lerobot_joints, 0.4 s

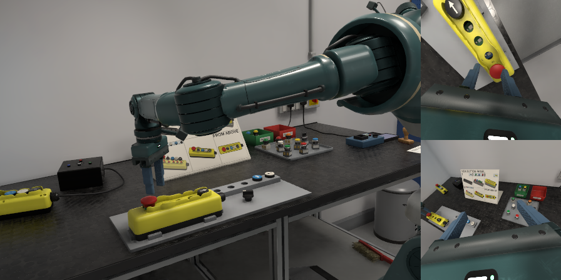R joints 24 73 13 136 -102 70 26, 428 -273 435, 82 35 -44, 39 -92 -1, 110. L joints 69 65 -74 77 -97 85 -135, 489 458 130, 0 -2 -100, -56 83 -2, 47. Torso joints 438. Base. Camera -307 857 459, 78 -58 -24, -60 -79 -7
{"right_j1.pos": 23.7, "right_j2.pos": 72.8, "right_j3.pos": 13.2, "right_j4.pos": 136.5, "right_j5.pos": -101.8, "right_j6.pos": 69.8, "right_j7.pos": 26.4, "right_grip.pos": 100, "left_j1.pos": 69.2, "left_j2.pos": 64.7, "left_j3.pos": -73.8, "left_j4.pos": 77.0, "left_j5.pos": -96.8, "left_j6.pos": 85.1, "left_j7.pos": -134.5, "left_grip.pos": 43, "t1.pos": 438.2, "forward.pos": 0.0, "left.pos": 0.0, "turn_left.pos": 0.0}

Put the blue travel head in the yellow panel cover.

{"right_j1.pos": 23.5, "right_j2.pos": 72.7, "right_j3.pos": 13.3, "right_j4.pos": 136.5, "right_j5.pos": -101.9, "right_j6.pos": 69.8, "right_j7.pos": 26.3, "right_grip.pos": 100, "left_j1.pos": 69.1, "left_j2.pos": 58.7, "left_j3.pos": -74.9, "left_j4.pos": 83.4, "left_j5.pos": -94.7, "left_j6.pos": 84.2, "left_j7.pos": -111.1, "left_grip.pos": 43, "t1.pos": 438.7, "forward.pos": -0.1, "left.pos": 0.0, "turn_left.pos": 0.0}
